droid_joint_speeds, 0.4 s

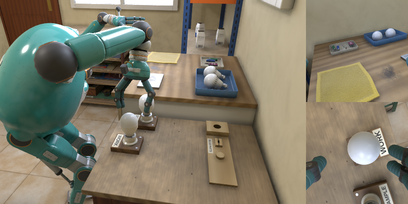R joints 86 114 -40 129 -71 112 83, 319 -425 158, -18 -33 -93, -78 63 -6, 80, tips 0 -49 145, 12 48 147, -12 48 147. L joints 14 63 51 138 -80 46 -104, 443 275 285, 75 -66 -7, -66 -73 -15, 126, tips 0 75 145, 12 -74 147, -12 -74 147. Torso joints 356. Base. Camera 235 -1091 538, 19 86 -48, 98 -22 0

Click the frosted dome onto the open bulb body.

[0.12, 0.23, 0.10, -0.23, -0.09, -0.23, -0.38, 0.36, 0.000, 0.000, 0.000, 0.000, 0.000, 0.000, 0.000, 0.000, 0.000, 0.00, 0.00, -0.01, -0.01, 0.00, 0.00, 0.00, 0.00, 0.000, 0.000, 0.000, 0.000, 0.000, 0.000, 0.000, 0.000, 0.000, 0.000, 0.000, 0.000, 0.000]
